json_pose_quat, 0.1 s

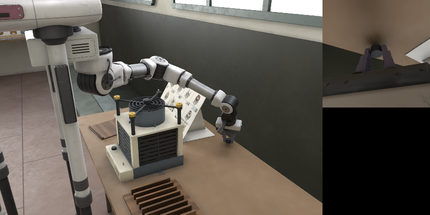R 838 -33 30, 23 20 -95, -66 75 0, 26. Base. Camera 37 -982 725, 39 83 -40, 90 -43 -2
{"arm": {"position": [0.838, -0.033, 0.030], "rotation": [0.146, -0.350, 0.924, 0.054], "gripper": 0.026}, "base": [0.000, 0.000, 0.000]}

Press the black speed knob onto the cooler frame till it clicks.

{"arm": {"position": [0.827, -0.045, 0.063], "rotation": [0.148, -0.320, 0.934, 0.053], "gripper": 0.015}}
